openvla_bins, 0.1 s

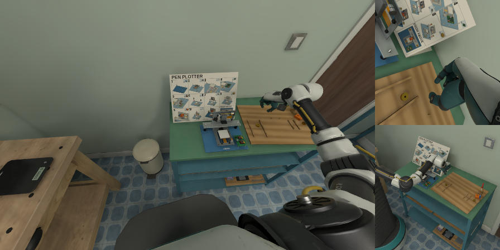R 442 -96 730, 19 48 85, -55 -67 50, 12, tips 16 27 123, 16 65 124, 6 43 73, -10 41 65, -21 39 58. Base. Head -15 48. Camera 655, 0 -65 -76

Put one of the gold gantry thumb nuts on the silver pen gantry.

130 139 141 127 128 128 36 127 119 130 127 137 130 128 128 130 128 128 131 128 128 130 128 128 128 128 128
